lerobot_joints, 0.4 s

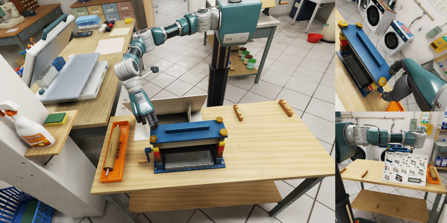R joints 77 68 -69 69 101 -63 -31, 611 -437 1110, 1 1 -100, 89 46 1, 59, tips 15 5 124, 24 81 126, 6 79 126, -10 40 66, -21 39 60. Torso joints 799. Base. Camera 1078 -307 1630, -70 -8 -71, -2 99 -10
{"j1.pos": 77.3, "j2.pos": 68.0, "j3.pos": -69.5, "j4.pos": 68.9, "j5.pos": 100.9, "j6.pos": -63.2, "j7.pos": -31.0, "grip.pos": 62, "thumb_x.pos": 15.0, "thumb_y.pos": 5.4, "thumb_z.pos": 124.4, "index_x.pos": 23.5, "index_y.pos": 80.8, "index_z.pos": 125.6, "middle_x.pos": 6.5, "middle_y.pos": 79.0, "middle_z.pos": 125.5, "ring_x.pos": -9.6, "ring_y.pos": 40.0, "ring_z.pos": 66.3, "little_x.pos": -21.1, "little_y.pos": 38.6, "little_z.pos": 60.0, "t1.pos": 798.5, "forward.pos": 0.0, "left.pos": 0.0, "turn_left.pos": 0.0}

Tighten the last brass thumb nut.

{"j1.pos": 78.1, "j2.pos": 61.3, "j3.pos": -68.8, "j4.pos": 53.8, "j5.pos": 113.1, "j6.pos": -77.8, "j7.pos": -64.6, "grip.pos": 49, "thumb_x.pos": 15.0, "thumb_y.pos": 13.8, "thumb_z.pos": 124.2, "index_x.pos": 23.5, "index_y.pos": 75.8, "index_z.pos": 125.0, "middle_x.pos": 6.5, "middle_y.pos": 75.5, "middle_z.pos": 125.0, "ring_x.pos": -9.6, "ring_y.pos": 40.0, "ring_z.pos": 66.2, "little_x.pos": -21.1, "little_y.pos": 39.6, "little_z.pos": 59.0, "t1.pos": 798.3, "forward.pos": 0.0, "left.pos": -0.1, "turn_left.pos": 0.0}
